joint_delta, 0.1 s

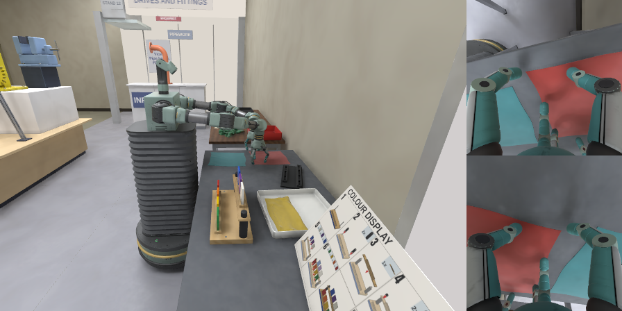R joints 86 14 -104 55 -111 89 31, 631 -124 25, 0 0 -100, -96 29 0, 82, tips 0 -49 147, 42 25 147, -43 25 147. L joints 83 8 -96 50 -120 95 28, 632 80 24, 0 0 -100, 97 26 0, 82, tips 0 49 147, 42 -24 146, -42 -24 147. Torso joints 340. Base. Camera 327 -1517 617, 9 93 -37, 100 -9 1

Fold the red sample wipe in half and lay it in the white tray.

R488497500492498489501501t500500500i500500500m500500500 L487493500484499488497501t500500500i500500500m500499500 B500500500
